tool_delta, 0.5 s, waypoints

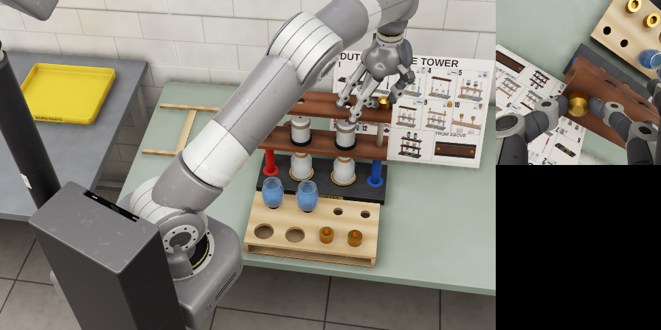R 252 1125 1230, 0 100 0, -94 0 -33, 23, tips 0 -24 175, 30 94 176, 0 21 178, -30 100 174. Base. Camera 1451, -5 74 68, 100 7 0

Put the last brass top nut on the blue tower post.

R500500500500500567485t500509497i500500500m500486495r500500500 B500500500
